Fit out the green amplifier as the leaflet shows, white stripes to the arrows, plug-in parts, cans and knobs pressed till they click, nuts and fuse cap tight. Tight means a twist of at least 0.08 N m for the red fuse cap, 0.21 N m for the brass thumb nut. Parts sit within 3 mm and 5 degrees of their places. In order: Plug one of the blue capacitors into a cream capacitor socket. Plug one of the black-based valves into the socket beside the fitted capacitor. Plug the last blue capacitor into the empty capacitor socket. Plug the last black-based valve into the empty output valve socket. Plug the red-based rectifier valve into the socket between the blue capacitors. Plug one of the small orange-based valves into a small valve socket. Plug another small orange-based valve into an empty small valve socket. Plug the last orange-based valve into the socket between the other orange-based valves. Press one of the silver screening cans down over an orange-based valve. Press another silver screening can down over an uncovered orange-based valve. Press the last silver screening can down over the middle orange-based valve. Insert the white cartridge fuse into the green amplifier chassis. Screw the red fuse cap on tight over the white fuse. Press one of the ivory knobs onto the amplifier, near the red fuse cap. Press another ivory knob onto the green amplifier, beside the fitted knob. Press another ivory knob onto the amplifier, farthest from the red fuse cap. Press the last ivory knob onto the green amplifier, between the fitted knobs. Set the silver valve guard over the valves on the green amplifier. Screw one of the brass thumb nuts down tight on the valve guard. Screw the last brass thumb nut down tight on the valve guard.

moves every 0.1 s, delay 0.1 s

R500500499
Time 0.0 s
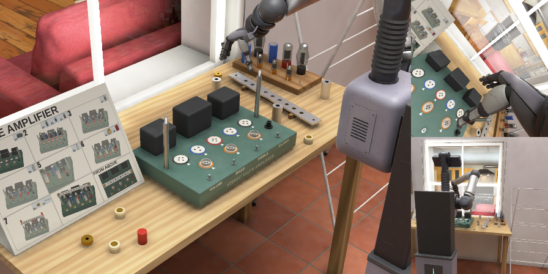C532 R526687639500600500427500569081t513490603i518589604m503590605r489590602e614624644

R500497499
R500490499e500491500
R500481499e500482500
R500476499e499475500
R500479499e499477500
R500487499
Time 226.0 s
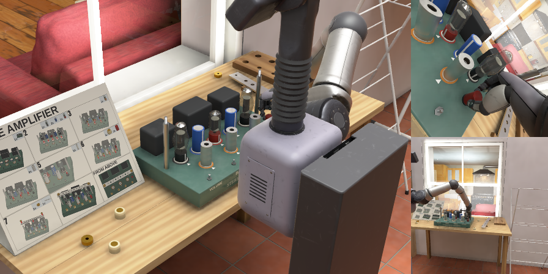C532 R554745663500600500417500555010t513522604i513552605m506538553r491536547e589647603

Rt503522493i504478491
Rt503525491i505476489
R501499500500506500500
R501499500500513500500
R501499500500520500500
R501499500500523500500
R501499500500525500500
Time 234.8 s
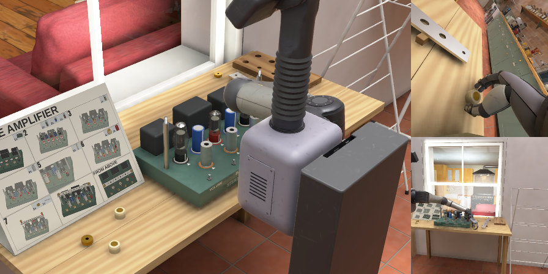C532 R587764666500600500596500528036t513514605i520562605m505563605r491533555e527691599

Rt500504500i500496500m500495500
Rt500504500i500496500m500495500
Rt500504500i500496500m500495500
Rt500505500i500496500m500495500
Rt499500500i500496500m501500500
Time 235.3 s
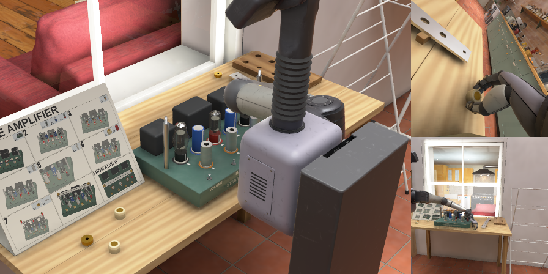C532 R587764666500600500596500528026t513518605i520556605m505556606r491533555e527691599

Rt500502499i500499500m500499499
Rt500508498i500499499m500496498
Rt501514497i499497499m500493498r500500498
Rt502516496i499494498m500492497
Rr500500497
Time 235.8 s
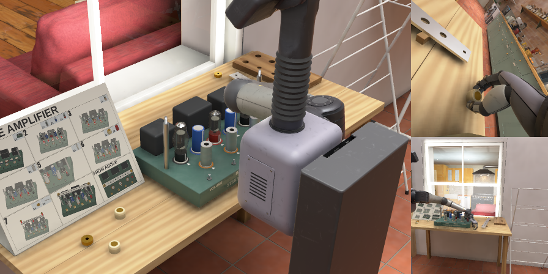C532 R587764666500600500596500528023t513520604i520555605m506556605r491533554e527691599

R500497499t501514497m499491497
R500495499r500500498
R500485499r500500498e496495499
R500473499
R499459500500499500500m500492497r500500498
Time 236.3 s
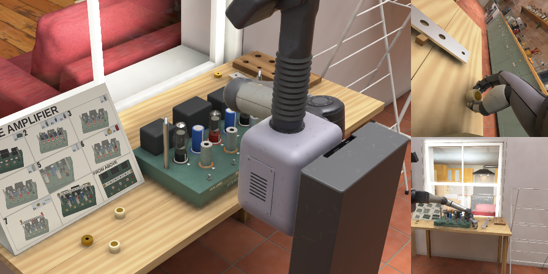C532 R587761666500600500596500528022t513520604i520555605m505555605r491533551e526689599

R498449502500497500500
R497444507500491500500r500501498
R495442514500483500500
R492448519500475500500e502459502
R490458523500468500500e508457503
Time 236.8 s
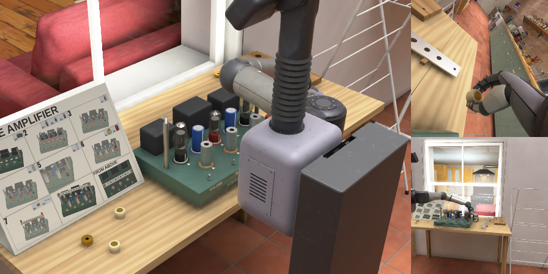C532 R585739670500600500590500543022t513521604i520555605m505556605r491534548e524674599

R489471523500464499500r500501499
R489484521500463499500
R489492517501464500500
R489496513501466500500
R489498509500467500500e542458507
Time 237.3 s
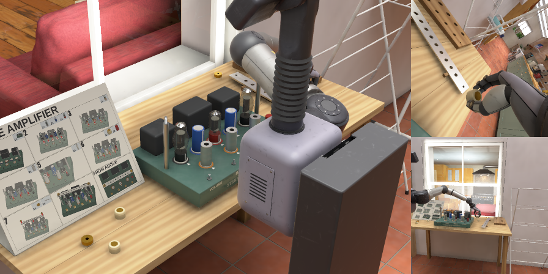C532 R582732678500600500562500578022t513521604i520555605m505556605r491535547e530660601

R489498506500467500500e548461506
R489499504500467500500e557463505
R488499501500466500500e565466503
R487499498500464500500e571472500
R486498494500460500500e570480498
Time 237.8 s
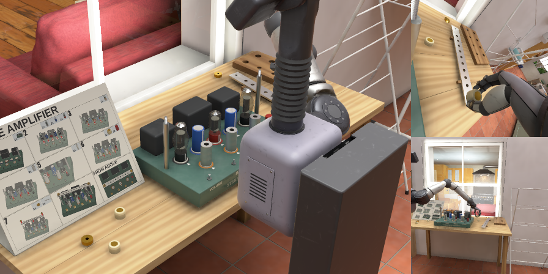C532 R577732681500600499521500598022t513521604i520555605m505556605r491535547e550643603

R484498489501458500500e563488496
R483499484501456500500e552493495
R483500479501456500500e542497495
R483500475500455500500e532500496
R483504470500456500500e526502496
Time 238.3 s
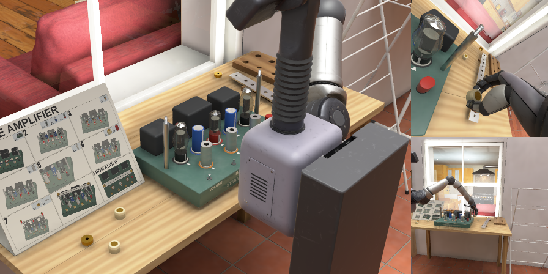C532 R571732676500600500462500593022t513521604i520555605m505556605r491535547e574637601

R483508465499456500500
R482514459499456500500
R482517455500456500500
R483519454500459501500
R485518457500465501500
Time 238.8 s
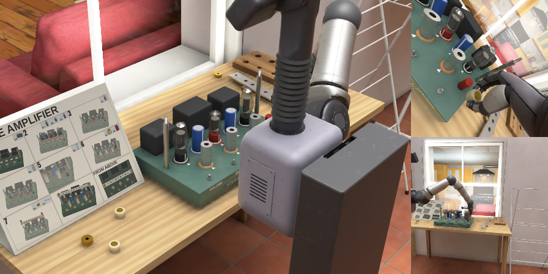C532 R563738659501600501412500548022t513521604i520555605m505556605r491535547e585639600

R489515465499473500500
R492510476499482500500
R495506487t499514496r500501499
R498503494500496500500
hold
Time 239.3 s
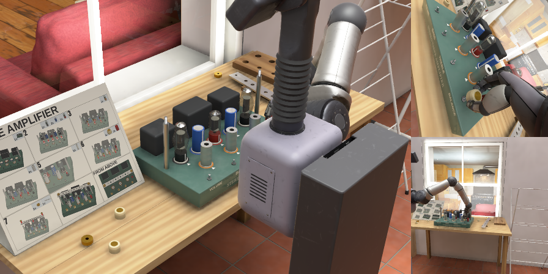C532 R560742649500600500403500524022t513521604i520555605m505556605r491536547e587641600

hold
hold
R499499499
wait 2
R499500499
R499502498t502514497
R499505498
R499507498
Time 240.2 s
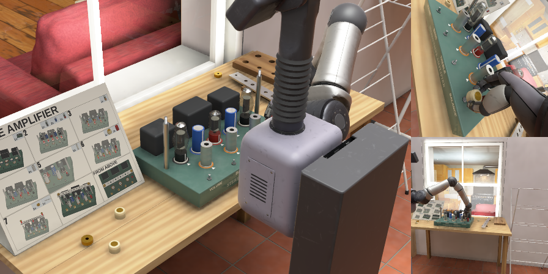C532 R560743649500600500403500524022t512520604i520555605m505556605r491536546e587641600

R500507498
R500505499
R500504499
R499504499
R499504499
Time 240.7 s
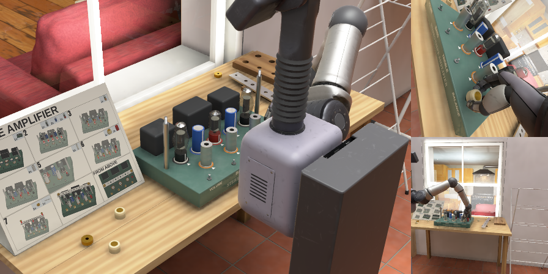C532 R560746649500600500403500524022t513521604i520555605m505556605r491536546e588643601

hold
hold
R499500499
R499500499
hold
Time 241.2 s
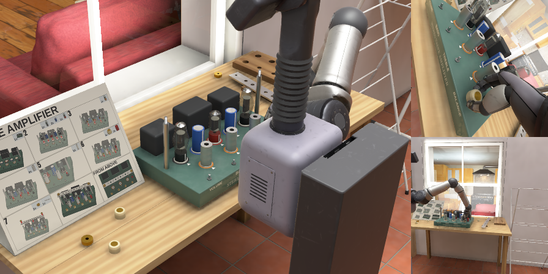C532 R560747649500600500403500524022t513520605i520555605m505555605r491536546e588644602

hold
hold
R499501499t501522493i499491498m500489496r500500501
R499504499t502530488i499487496m500485493
R499506499t503530488
R499506499t503531488i498487496m499483493
